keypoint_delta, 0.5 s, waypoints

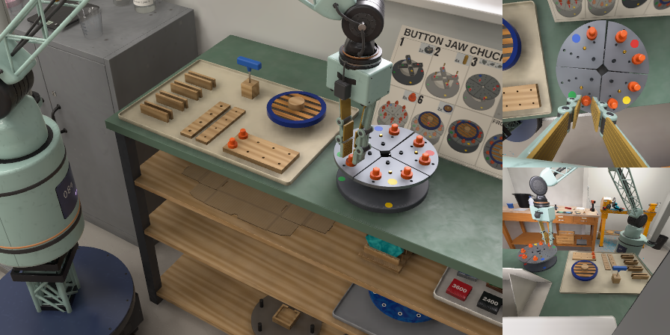R 208 891 1185, 0 100 -1, 66 0 -75, 26. Base. Camera 1025, -2 62 78, 100 4 0

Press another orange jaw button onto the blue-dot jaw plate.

R462465534 B500500500
